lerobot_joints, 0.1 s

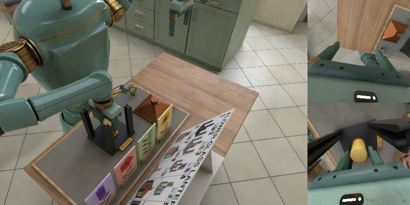R joints 115 45 -101 122 -115 101 -44, 435 -171 87, 0 0 -100, 100 -1 0, 56. L joints 163 52 -128 107 164 -115 82, 446 293 284, 0 0 -100, 0 -100 0, 110. Torso joints 225. Base. Camera 837 -471 743, -37 56 -74, 82 57 2
{"right_j1.pos": 114.9, "right_j2.pos": 45.0, "right_j3.pos": -100.9, "right_j4.pos": 122.4, "right_j5.pos": -115.4, "right_j6.pos": 100.6, "right_j7.pos": -43.9, "right_grip.pos": 51, "left_j1.pos": 163.0, "left_j2.pos": 52.1, "left_j3.pos": -127.8, "left_j4.pos": 106.6, "left_j5.pos": 163.5, "left_j6.pos": -115.4, "left_j7.pos": 82.2, "left_grip.pos": 100, "t1.pos": 225.4, "forward.pos": 0.0, "left.pos": 0.0, "turn_left.pos": 0.0}

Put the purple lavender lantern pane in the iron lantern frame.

{"right_j1.pos": 117.8, "right_j2.pos": 45.0, "right_j3.pos": -99.5, "right_j4.pos": 122.1, "right_j5.pos": -113.0, "right_j6.pos": 103.2, "right_j7.pos": -45.6, "right_grip.pos": 51, "left_j1.pos": 163.1, "left_j2.pos": 52.2, "left_j3.pos": -127.8, "left_j4.pos": 106.7, "left_j5.pos": 163.6, "left_j6.pos": -115.4, "left_j7.pos": 82.2, "left_grip.pos": 100, "t1.pos": 225.4, "forward.pos": 0.1, "left.pos": 0.1, "turn_left.pos": 0.0}
